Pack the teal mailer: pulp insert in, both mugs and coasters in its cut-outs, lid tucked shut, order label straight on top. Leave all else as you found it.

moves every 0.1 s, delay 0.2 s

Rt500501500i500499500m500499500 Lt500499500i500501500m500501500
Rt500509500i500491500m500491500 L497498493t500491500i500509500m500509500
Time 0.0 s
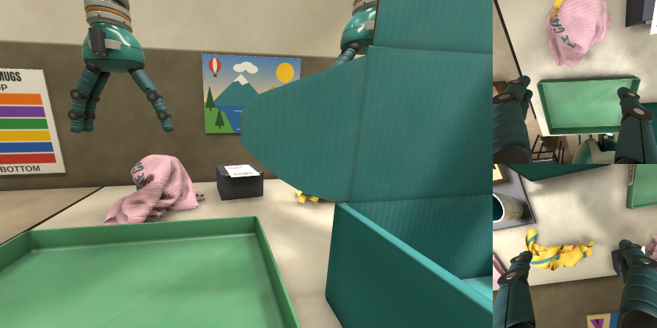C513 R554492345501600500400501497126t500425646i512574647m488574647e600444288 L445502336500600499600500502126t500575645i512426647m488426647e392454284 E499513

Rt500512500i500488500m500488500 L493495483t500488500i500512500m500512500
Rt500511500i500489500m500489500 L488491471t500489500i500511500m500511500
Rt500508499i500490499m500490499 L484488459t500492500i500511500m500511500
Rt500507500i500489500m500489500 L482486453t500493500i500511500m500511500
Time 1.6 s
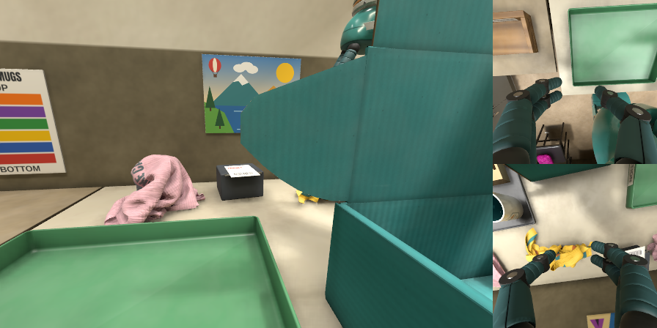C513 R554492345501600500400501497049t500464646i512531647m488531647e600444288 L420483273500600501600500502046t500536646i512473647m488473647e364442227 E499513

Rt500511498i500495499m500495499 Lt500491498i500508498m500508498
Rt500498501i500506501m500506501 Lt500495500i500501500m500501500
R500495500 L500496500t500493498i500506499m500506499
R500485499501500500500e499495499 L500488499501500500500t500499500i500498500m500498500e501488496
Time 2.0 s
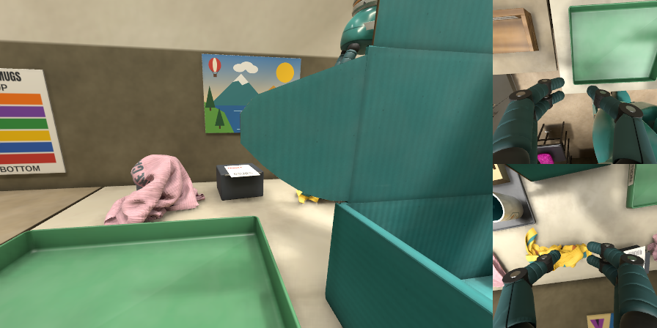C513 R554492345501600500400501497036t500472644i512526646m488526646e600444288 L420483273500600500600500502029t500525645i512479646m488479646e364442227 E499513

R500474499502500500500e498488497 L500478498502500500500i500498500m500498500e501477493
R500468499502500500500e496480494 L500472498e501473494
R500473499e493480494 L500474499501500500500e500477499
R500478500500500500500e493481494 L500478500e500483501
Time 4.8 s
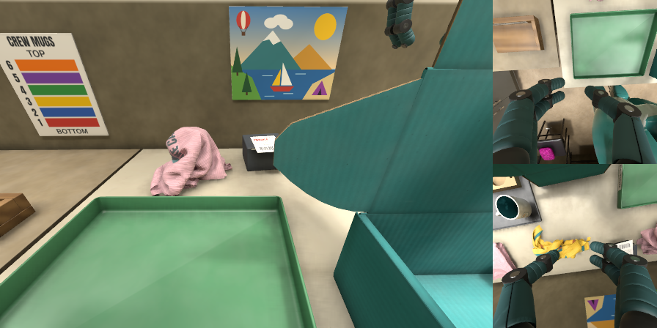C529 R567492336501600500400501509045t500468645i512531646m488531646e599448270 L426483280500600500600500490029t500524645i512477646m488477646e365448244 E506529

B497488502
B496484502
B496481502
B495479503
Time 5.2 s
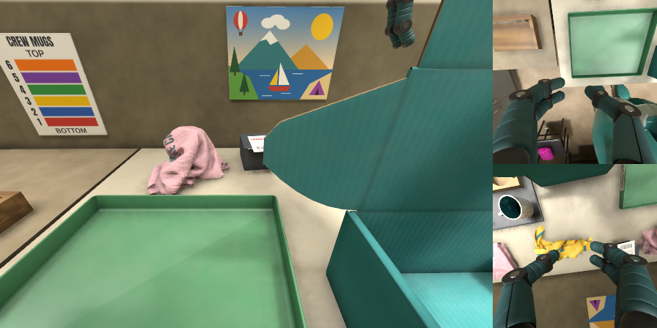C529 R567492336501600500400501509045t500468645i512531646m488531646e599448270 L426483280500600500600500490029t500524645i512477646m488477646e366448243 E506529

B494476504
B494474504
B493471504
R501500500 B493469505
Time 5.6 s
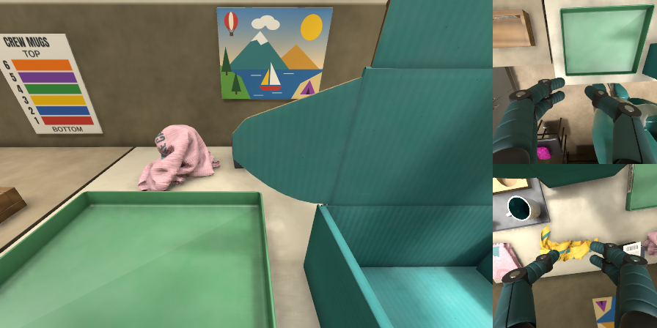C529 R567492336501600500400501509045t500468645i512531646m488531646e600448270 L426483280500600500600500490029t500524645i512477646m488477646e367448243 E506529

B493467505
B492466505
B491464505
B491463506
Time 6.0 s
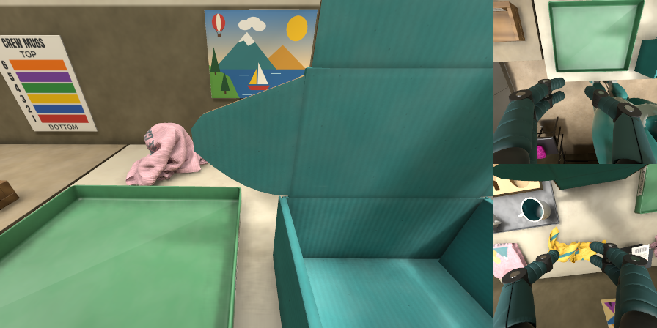C529 R568492336501600500400501509045t500468645i512531646m488531646e600448270 L426483280500600500600500490029t500524645i512477646m488477646e367448243 E506529

B491462506
B491462505
B491461505
B491461506
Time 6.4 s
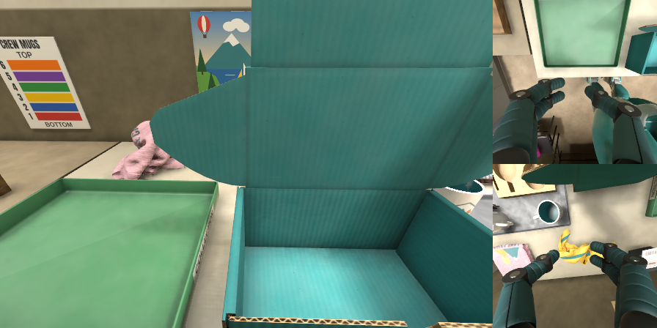C529 R568492336501600500400501509045t500468645i512531646m488531646e600448270 L426483280500600500600500490029t500524645i512477646m488477646e367448243 E506529

B491461506
B491461506
B492462506
B492463505
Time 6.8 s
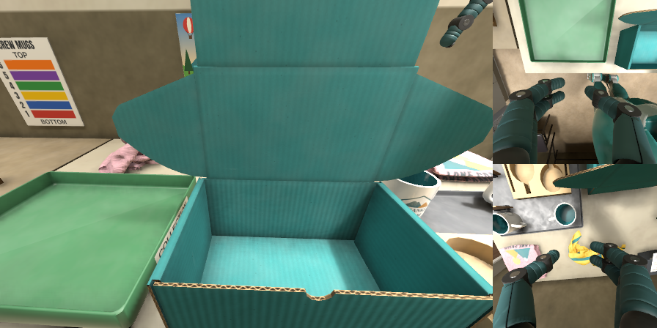C529 R568492336501600500400501509045t500468645i512531646m488531646e600448270 L426483280500600500600500490029t500524645i512477646m488477646e367448243 E506529

B492465505
B492466505
B492468505
B493470505
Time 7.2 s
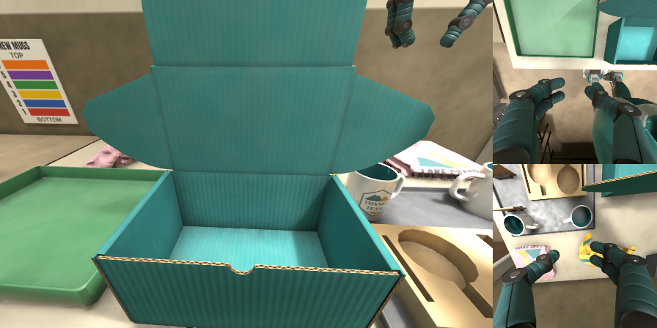C529 R568492336500600500400500509045t500468645i512531646m488531646e600448270 L426483280500600500600500490029t500524645i512477646m488477646e367448243 E506529

B493472504
B494474504
B495476503
B495479503
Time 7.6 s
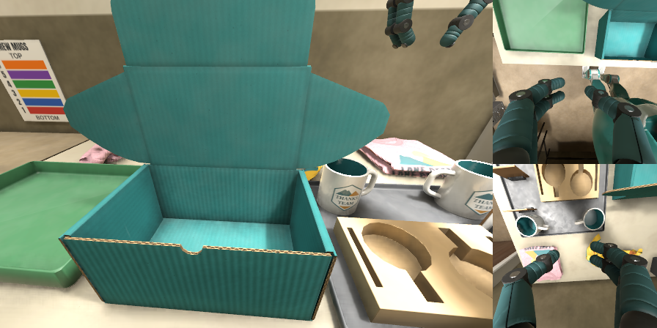C529 R568492336500600500400500509045t500468645i512531646m488531646e600448270 L426483280500600500600500490029t500524645i512477646m488477646e366448243 E506529

B496482503
B496485502
B497488502
B498492501
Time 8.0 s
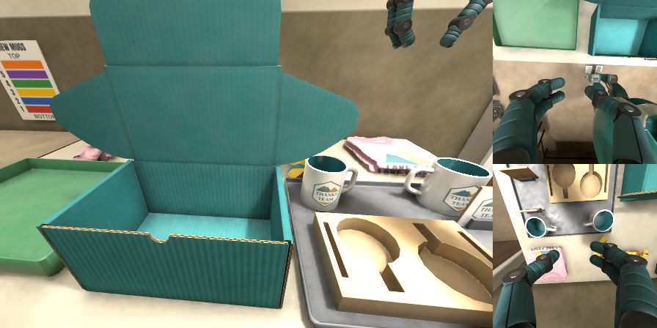C529 R568492336500600500400500509045t500468645i512531646m488531646e599448270 L426483280500600500600500490029t500524645i512477646m488477646e366448244 E506529

B499495501
hold
hold
hold
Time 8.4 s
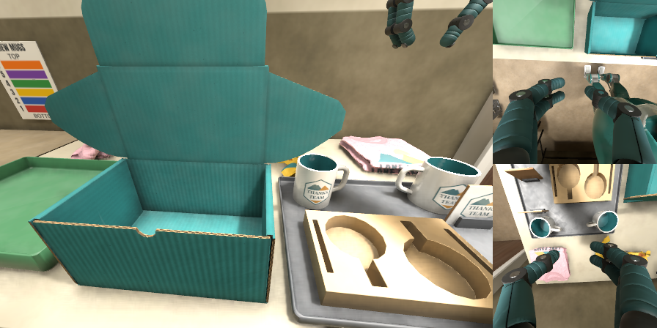C529 R568492336500600500400500509045t500468645i512531646m488531646e598448270 L426483280500600500600500490029t500524645i512477646m488477646e365448244 E506529

hold
hold
hold
R499500500
R497501500501499502500
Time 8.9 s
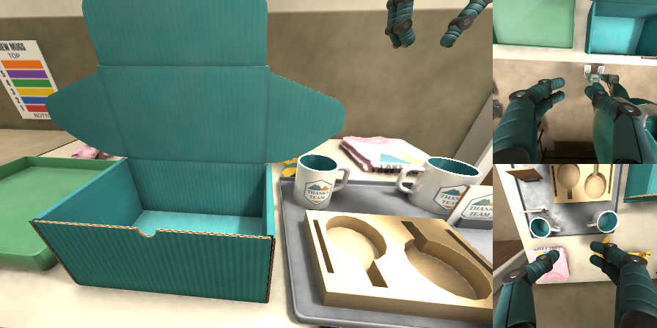C529 R568492336500600500400501509045t500468645i512531646m488531646e598448270 L426483280500600500600500490029t500524645i512477646m488477646e365448244 E506529

R494501501501497504500
R491501501501495506500e503500498
R487502501503494508500e504499497
R484501501504493511500e506500496
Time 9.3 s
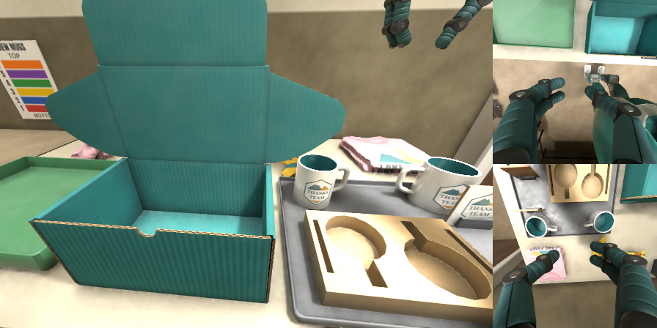C529 R565492337495600501400495505045t500468645i512531646m488531646e599448270 L426483280500600500600500490029t500524645i512477646m488477646e365448244 E506529

R480499501504491513500e507500495
R477501501505490515500e508502496
R474496502507490517500e509502494
R473491501508491518500e510501493
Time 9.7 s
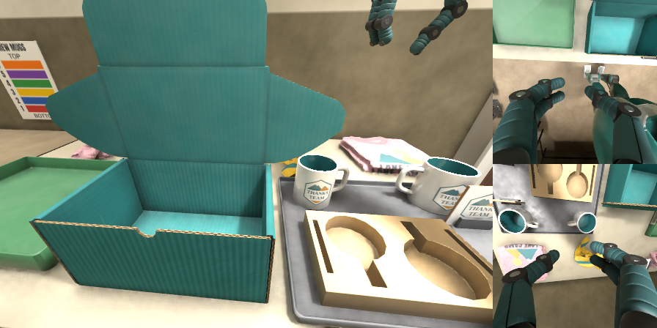C529 R556493337476597505403476491045t500468645i512531646m488531646e602448268 L426483280500600500600500490029t500524645i512477646m488477646e365448244 E506529

R471491500508491520500e510502492
R471488500509491522500e511503492
R471479501512493523500e513502489
R473478501512495524500e513503489
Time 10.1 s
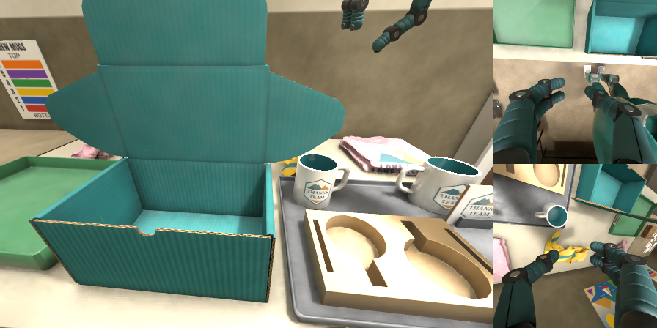C529 R542488338447584512417452474046t500468645i512531646m488531646e606449265 L426483280500600500600500490029t500524645i512477646m488477646e365448244 E506529

R476472503513498525500e514502488
R481469505514501525500e514503487
R488468507514504524500e514504487
R494464510514508524500e514501485
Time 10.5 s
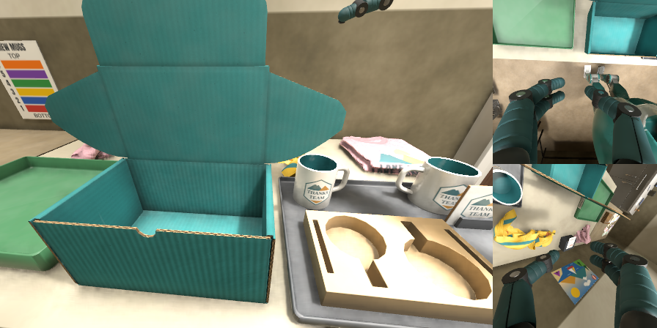C529 R531476340421556524439432459046t500468645i512531646m488531646e612450260 L426483280500600500600500490029t500524645i512477646m488477646e365448244 E506529

R503469513512512522500e514503486
R512470517512516520500e514503485
R521475519510519517500e513502484
R530481520507523515500e513501482
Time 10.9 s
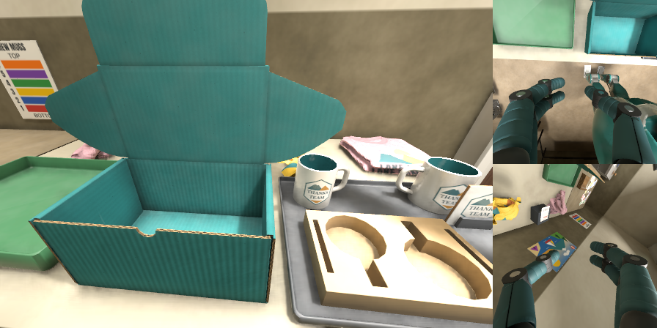C529 R532460346414522546455424454046t500468645i512531646m488531646e618450253 L426483280500600500600500490029t500524645i512477646m488477646e365448244 E506529

R536490519504525512500e512502483
R538497518500526510500e510503486
R529495515497524509500
R517493511494521509500e502502498
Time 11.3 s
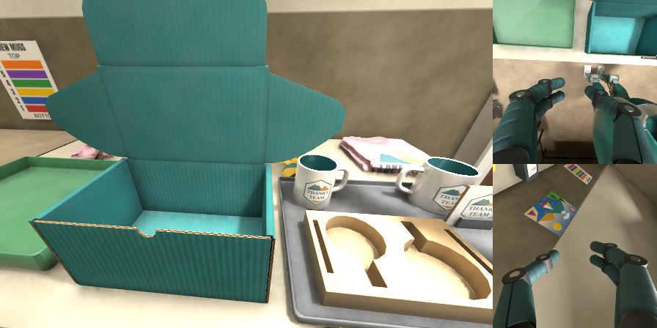C529 R547455355434504575455418465046t500468645i512531646m488531646e623451246 L426483280500600500600500490029t500524645i512477646m488477646e365448244 E506529

R510495506491519508500e500502501
R510505502487517505500e499502502
R514516498483516500500e500501500
R518524492480515496500e501499498
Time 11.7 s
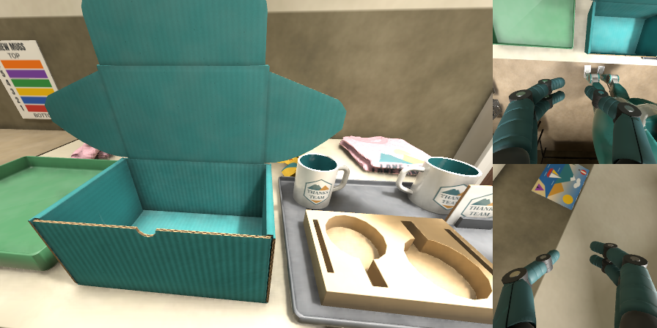C529 R554454358458510590457410489046t500468645i512531646m488531646e624452246 L426483280500600500600500490029t500524645i512477646m488477646e365448244 E506529

R517530485478512494500e501498498
R514533478477509492500e501498498
R510535471476506490500e501499498
R506534464475502490500e500498498
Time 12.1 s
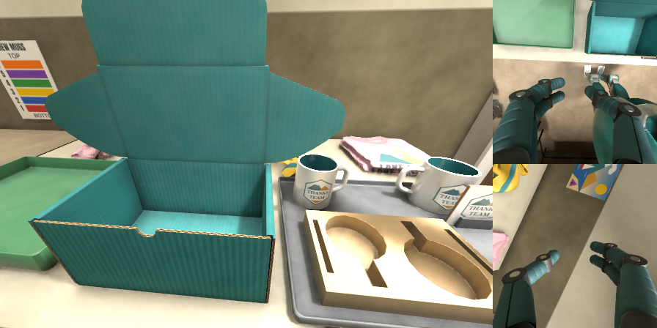C529 R561467352477541588450417526046t500468645i512531646m488531646e624451245 L426483280500600500600500490029t500524645i512477646m488477646e365448244 E506529

R504532459474499490500e500498498
R503529456474496489500e500498499
R501525454475493489500e500498500
R501521452476492490500e500499500
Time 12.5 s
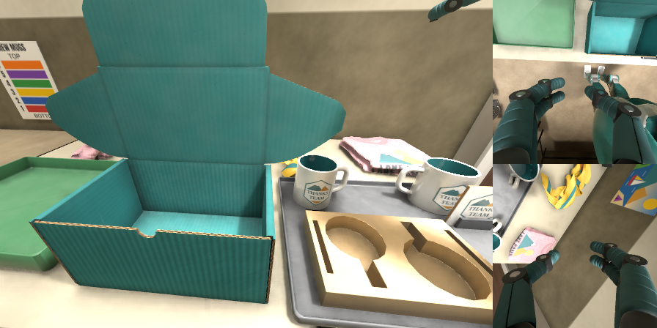C529 R564482334486574566439441553046t500468645i512531646m488531646e625451243 L426483280500600500600500490029t500524645i512477646m488477646e365448244 E506529

R501516452478491491500e500499499
R502512454480490492500e500499499
R503509457481489493500
R505507461482490493500
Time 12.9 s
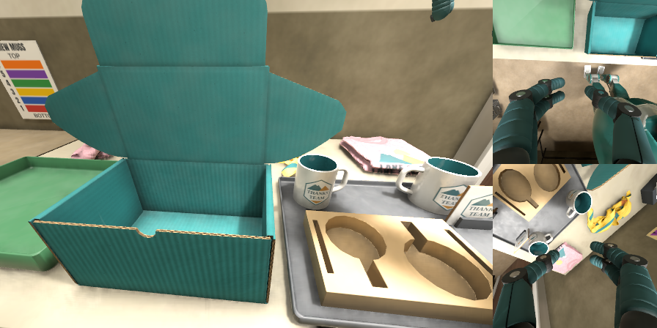C529 R564490312491592537424469558046t500468645i512531646m488531646e625450243 L426483280500600500600500490029t500524645i512477646m488477646e365448244 E506529

R506504465484491494500
R506504469486492495500
R506503474488493495500
R506502479490495496500e501503500
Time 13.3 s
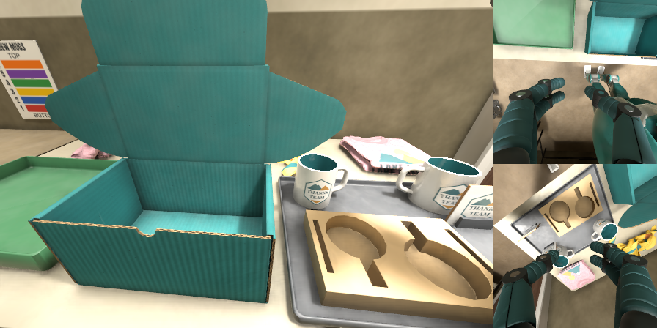C529 R566492295496599512415490551046t500468645i512531646m488531646e626449241 L426483280500600500600500490029t500524645i512477646m488477646e365448244 E506529

R504502484493496497500
R503501489495497498500
R502500494
hold
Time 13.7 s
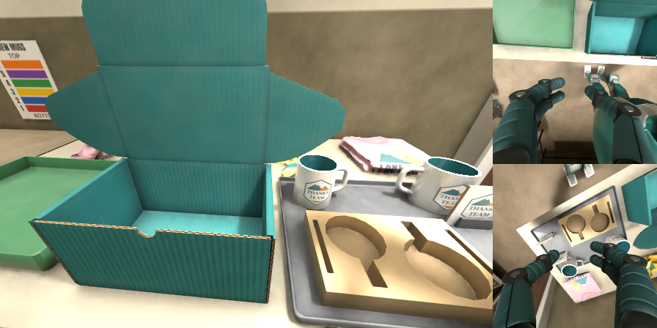C529 R569493287500600501411500545046t500468645i512531646m488531646e626450241 L426483280500600500600500490029t500524645i512477646m488477646e365448244 E506529

hold
R497510502
R494520504
R492531507
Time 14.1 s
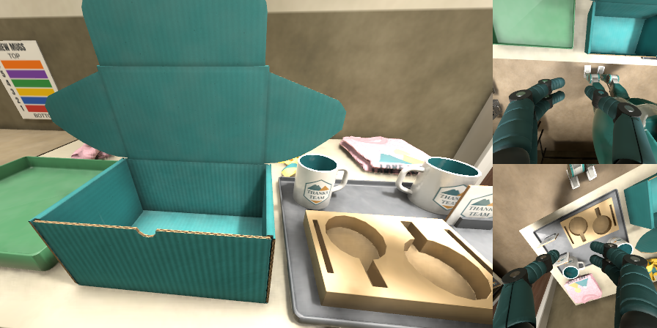C529 R568494287500600500411500545046t500468645i512531646m488531646e626450241 L426483280500600500600500490029t500524645i512477646m488477646e365448244 E506529

R490539509
R488543509
R486544509
R485545509
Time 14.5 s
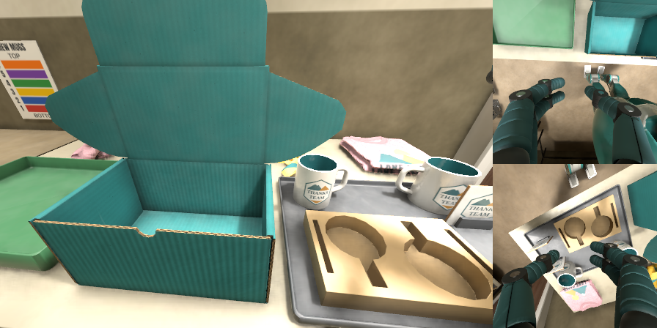C529 R564510290500600500411500545046t500468645i512531646m488531646e624458247 L426483280500600500600500490029t500524645i512477646m488477646e365448244 E506529

R485544510
R486541510500500501500
R487537509
R490528507
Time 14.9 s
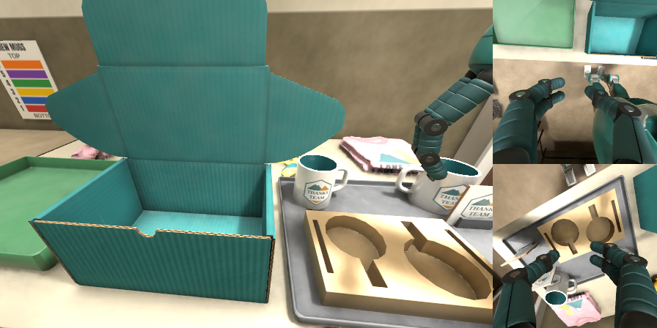C529 R558530294500600500411500545046t500468645i512531646m488531646e620469254 L426483280500600500600500490029t500524645i512477646m488477646e365448244 E506529

R493519505
R496509503e497502504
hold
hold
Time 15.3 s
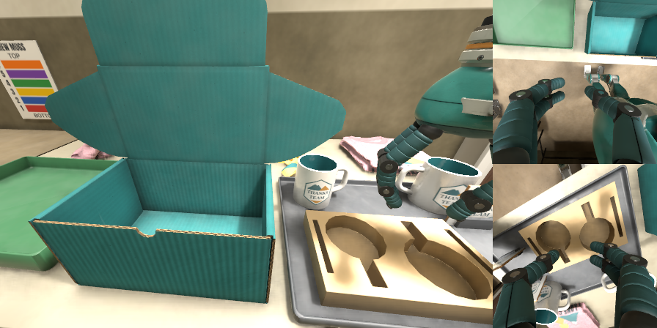C529 R554539297500600500411500545046t500468645i512531646m488531646e617474257 L426483280500600500600500490029t500524645i512477646m488477646e365448244 E506529

hold
R501511499
R501524499
R501532500
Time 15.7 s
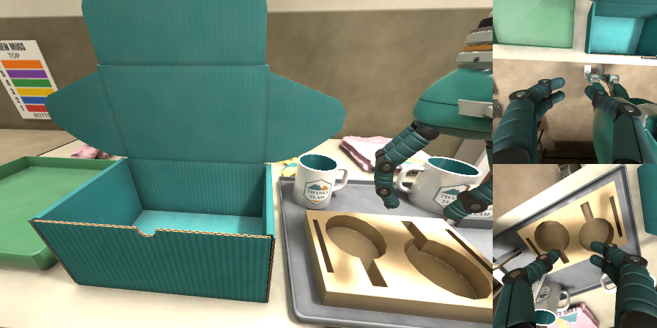C529 R554540297500600500411500545046t500468645i512531646m488531646e617475257 L426483280500600500600500490029t500524645i512477646m488477646e365448244 E506529

R501534500
R501531499
R501527499t500504500i500496500m500496500
R500522500
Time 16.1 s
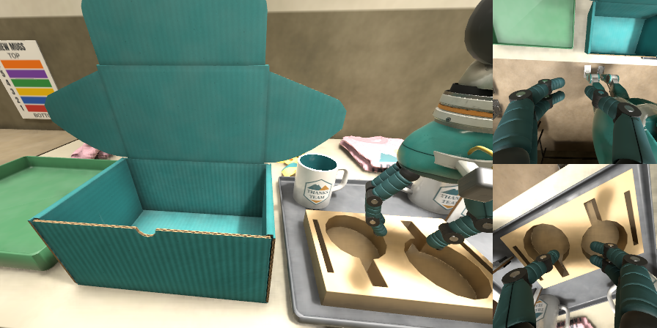C529 R555554296500600500411500545046t500468645i512531646m488531646e616482256 L426483280500600500600500490029t500524645i512477646m488477646e365448244 E506529

R500517500t500505500i500496500m500496500
R500510501t500505500i500496500m500496500
Rt500504500i500496500m500496500
Rt500504500i500496500m500496500
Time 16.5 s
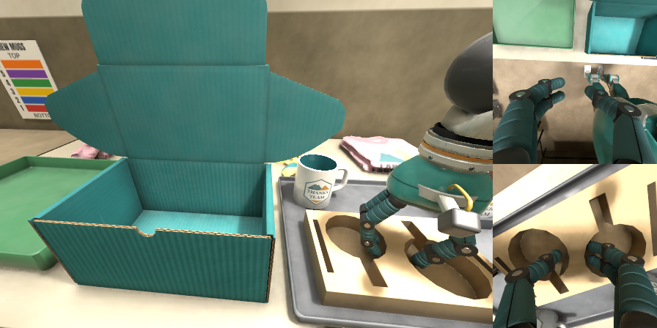C529 R555562296500600500411500545036t500473645i512526646m488526646e616486256 L426483280500600500600500490029t500524645i512477646m488477646e365448244 E506529

Rt500504500i500496500m500496500
Rt500504500i500496500m500496500
Rt500504500i500496500m500496500
Rt500504500i500496500m500496500
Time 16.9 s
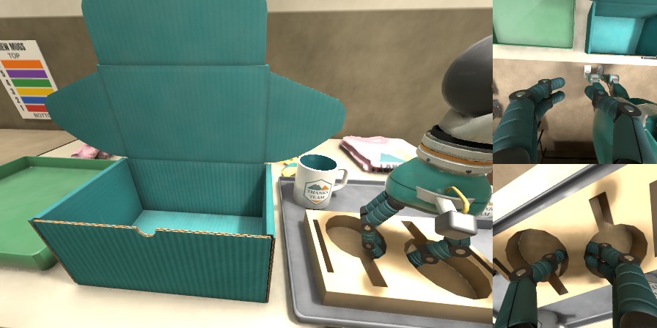C529 R555562296500600500411500545027t500478645i512522646m488522646e615486256 L426483280500600500600500490029t500524645i512477646m488477646e365448244 E506529

Rt500504500i500496500m500496500
Rt500499500i500496500m500499500
Rt500503499i500498499m500498499
Rt500507497i500496498m500495498
Rt500512496i500494498m500493498
R500498500
R500489499i500493498m500493498
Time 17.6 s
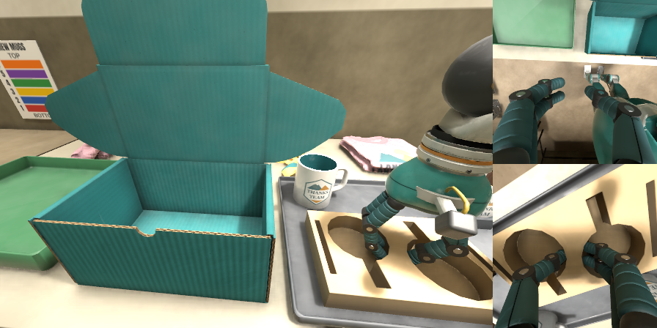C529 R555562296500600500411500545020t500481645i512518646m488518646e615486256 L426483280500600500600500490029t500524645i512477646m488477646e365448244 E506529

R499479499i500492498m500492498
R498468498t500509497
R495460496
R490455494500500499500e499475506
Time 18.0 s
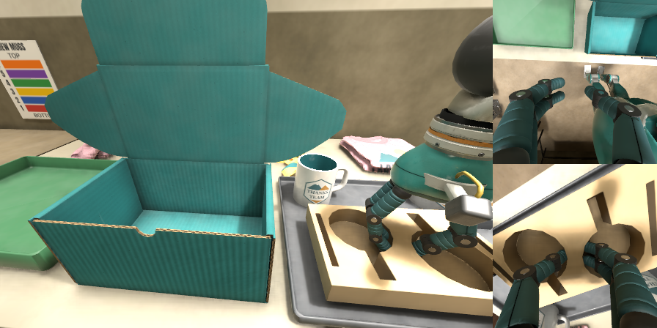C529 R554554296500600500411500545019t500482645i512518646m488519646e617482256 L426483280500600500600500490029t500524645i512477646m488477646e365448244 E506529

R485454493
R477454494
R470458494
R463466497
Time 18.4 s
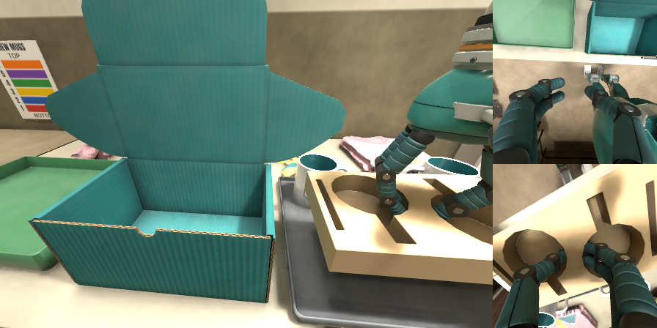C529 R548534293500600500411500545019t500482645i512518646m488518646e614472260 L426483280500600500600500490029t500524645i512477646m488477646e365448244 E506529

R456475499
R451485501
R448493503
R448499505
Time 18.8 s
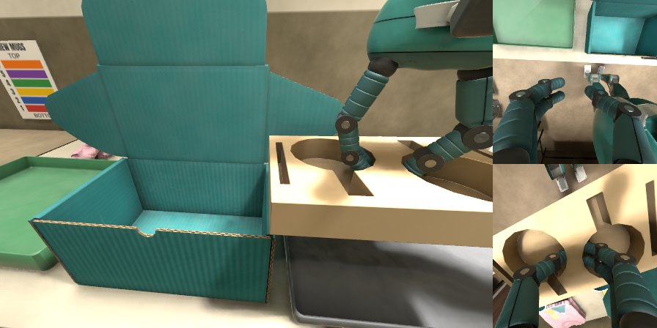C529 R529522293501600500411500545019t500482645i512518646m488518646e600469272 L426483280500600500600500490029t500524645i512477646m488477646e365448244 E506529

R448502506500500501500
R448503507e452499517
R448503509
R448504510
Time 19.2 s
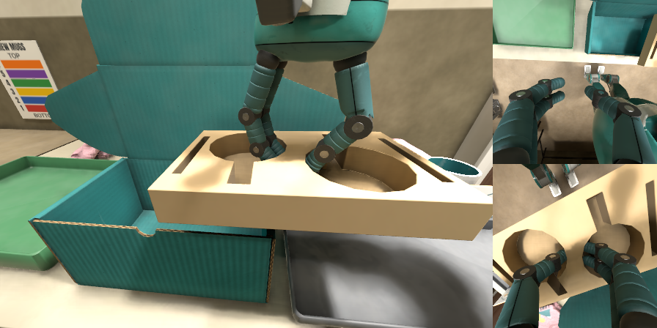C529 R506523295500600500411500545019t500482645i512518646m488518646e579469281 L426483280500600500600500490029t500524645i512477646m488477646e365448244 E506529

R450506511
R454507512
R459508512
R471508509
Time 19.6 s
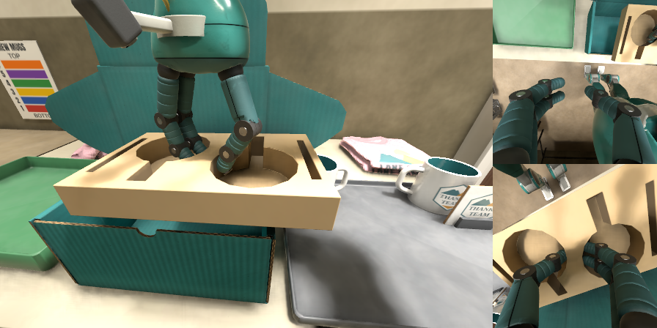C529 R484525300500600500411500545019t500482645i512518646m488518646e557470285 L426483280500600500600500490029t500524645i512477646m488477646e365448244 E506529

R482505506
R492503504
hold
R500500500
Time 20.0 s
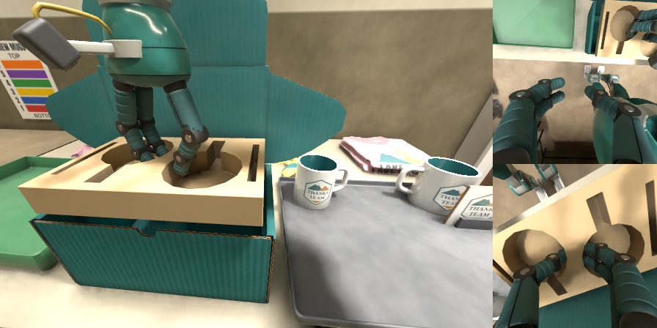C529 R475528303500600500411500545019t500482645i512518646m488518646e547471284 L426483280500600500600500490029t500524645i512477646m488477646e365448244 E506529

hold
R500501501
R500506505500500502500
R500513509500499503500
R500524508500500502500
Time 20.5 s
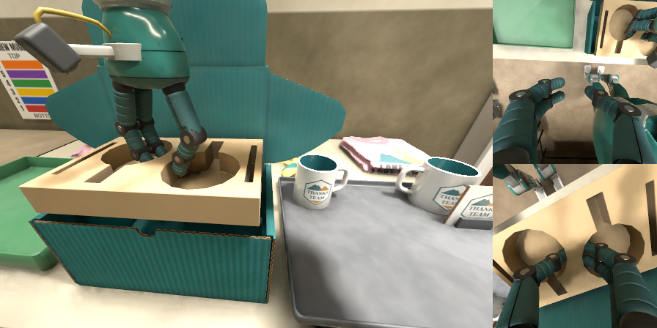C529 R475529304499600500411499545019t500482645i512518646m488518646e548472284 L426483280500600500600500490029t500524645i512477646m488477646e365448244 E506529

R500532503500500501500
R500537500
R500537500e499517497
R500537500e498517497
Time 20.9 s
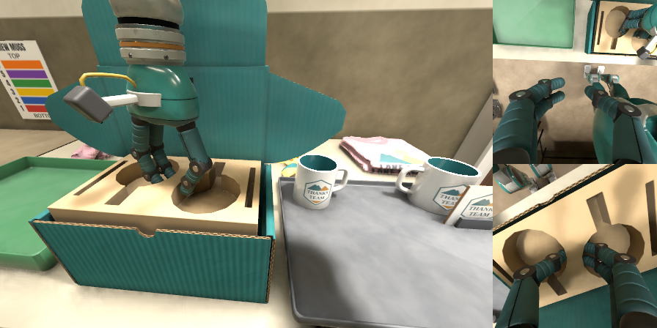C529 R475542306497600500411497545019t500482645i512518646m488518646e548480283 L426483280500600500600500490029t500524645i512477646m488477646e365448244 E506529

R500535500e497518496
R499530499e497516496
R500522500
R500517500
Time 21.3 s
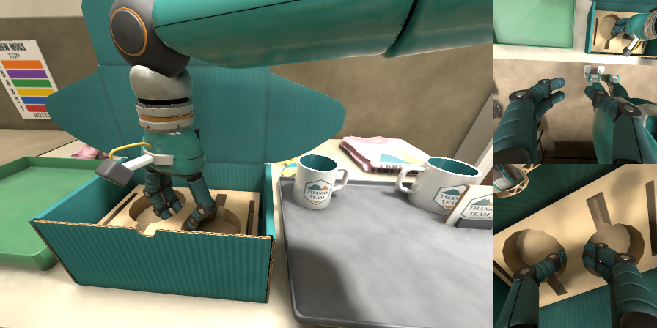C529 R475557306497600500411497545019t500482645i512518646m488518646e546487282 L426483280500600500600500490029t500524645i512477646m488477646e365448244 E506529

R500512500t500507498i500494498m500494498
R500506500t500502499i500498499m500498499
Rt500499500i500501500m500501500
Rt500498500i500502500m500502500
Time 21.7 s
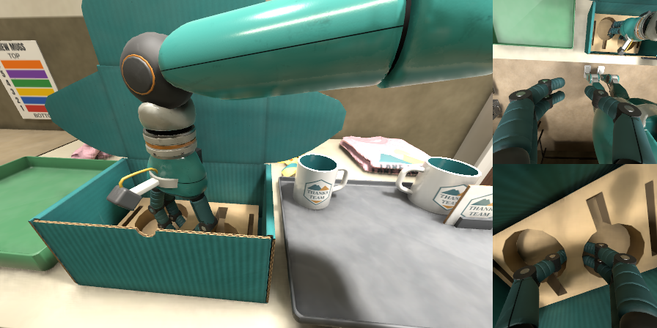C529 R475562306497600500411497545020t500482645i512518646m488519646e546490281 L426483280500600500600500490029t500524645i512477646m488477646e365448244 E506529

Rt500497500i500503500m500503500
Rt500496500i500504500m500504500
Rt500492500i500507500m500507500
hold
Rt500495500i500505500
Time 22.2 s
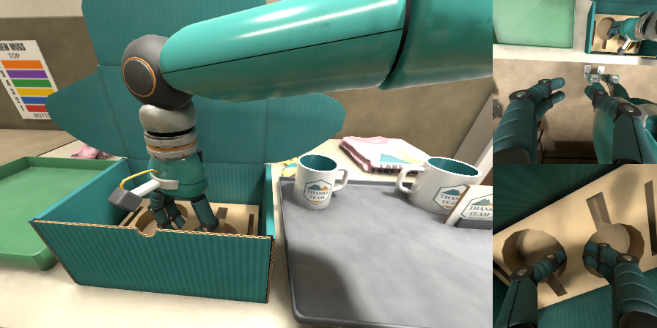C529 R475562306497600500411497545030t500476645i512523647m488523646e546490281 L426483280500600500600500490029t500524645i512477646m488477646e365448244 E506529

Rm500502500
Ri500501500
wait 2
R500490500
R500478500t500496500i500504500m500505500
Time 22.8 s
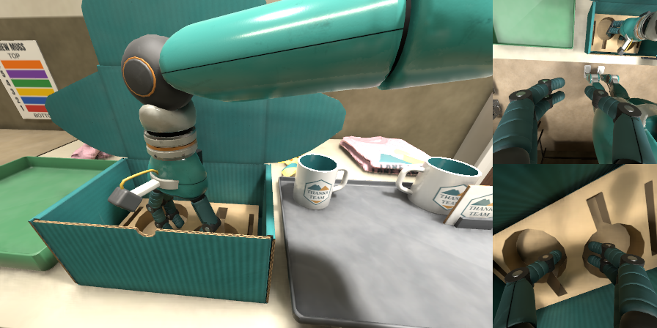C529 R475562306497600500411497545039t500471645i512528647m488528647e546490281 L426483280500600500600500490029t500524645i512477646m488477646e365448244 E506529

R503468499500501500500t500487500i500513500m500513500
R508463496499504500500t500479500i500520500m500521500
R517459495500509500500t500475500i500525500m500525500
R527459492500513500500e531477505
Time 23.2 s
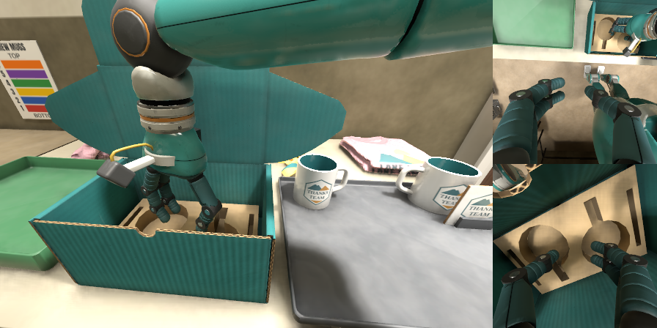C529 R477550305497600500412497547061t500460646i512538647m488538647e549484283 L426483280500600500600500490029t500524645i512477646m488477646e365448244 E506529

R537463491499516500500
R542470491499519499500
R546477491499520499500
R548481492499521499500
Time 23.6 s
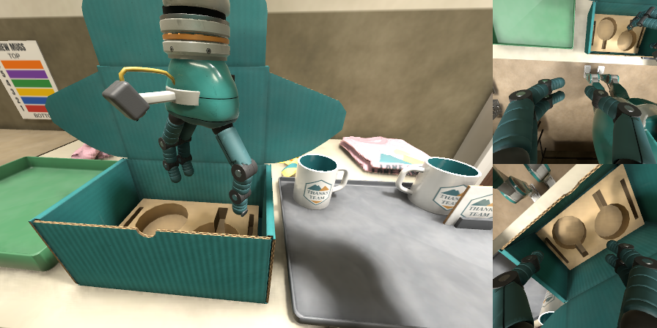C529 R491534302497600501426497567096t500443646i512556647m488556647e566476284 L426483280500600500600500490029t500524645i512477646m488477646e365448244 E506529

R550486493499522499500
R551489493499523499500
R552492494499524500500e547492481
R553495496499525500500
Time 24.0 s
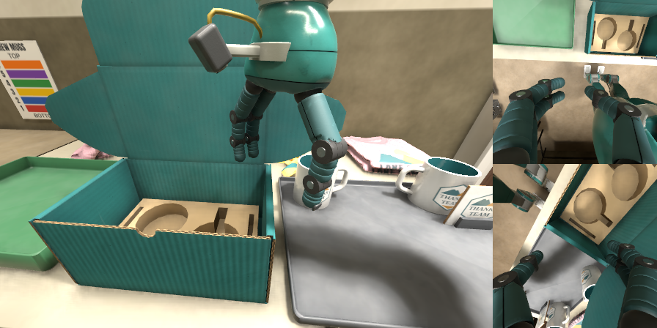C529 R513527299498600502452497587097t500442645i512556647m488556647e586473279 L426483280500600500600500490029t500524645i512477646m488477646e365448244 E506529

R553498500499526499500
R552501503499525499500
R551504508499525500500
R550507513499525500500
